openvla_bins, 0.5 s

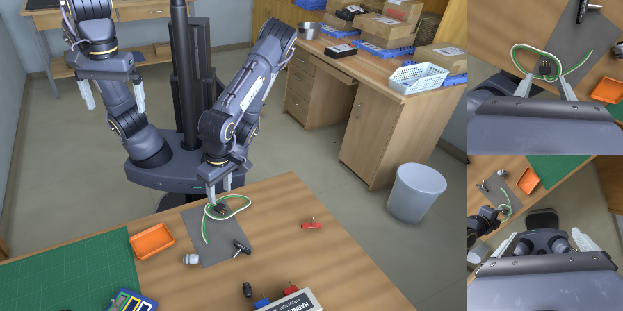R -273 -116 715, -1 78 63, -100 -7 7, 110. L -40 105 867, 0 78 63, -67 47 -58, 52. Base. Camera 697, 1 -78 -63

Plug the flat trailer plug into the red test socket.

128 128 128 128 128 128 255 126 144 143 127 121 124 120 128 128 128
